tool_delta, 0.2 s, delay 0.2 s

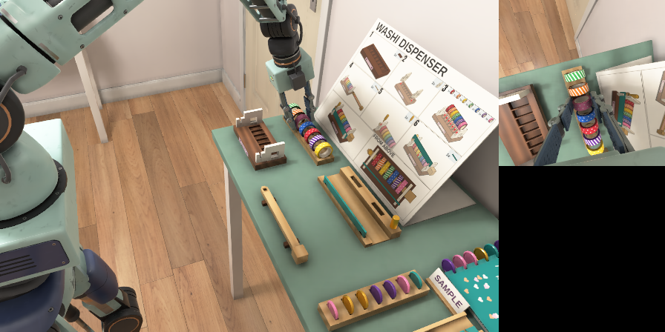R 135 625 876, 25 96 10, 90 -27 33, 40. Base. Camera 672, 0 67 74, 100 0 0

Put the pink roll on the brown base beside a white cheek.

R490496447502500500497 B500500500
